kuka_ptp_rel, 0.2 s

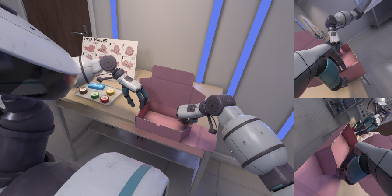R joints 77 57 -44 113 81 -59 -57, 719 -204 853, 47 0 -88, 0 100 0, 0, tips 21 46 152, 29 63 154, 6 65 154. L joints 96 48 -63 104 109 -60 -47, 685 59 897, 1 -26 -97, 1 97 -26, 31, tips 21 -32 153, 30 -83 155, 6 -84 154. Torso joints 351. Base. Camera 43 -249 1445, 76 30 -58, 39 -92 4

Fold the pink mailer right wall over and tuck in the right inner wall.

R: PTP_REL {A1 0.03, A2 -0.08, A3 -0.03, A4 -0.13, A5 0.01, A6 -0.03, A7 -0.06}
R: GRIP(0.3)
L: PTP_REL {A1 -1.05, A2 -0.15, A3 -0.10, A4 -0.37, A5 -0.43, A6 0.45, A7 -0.83}
L: GRIP(30.9)
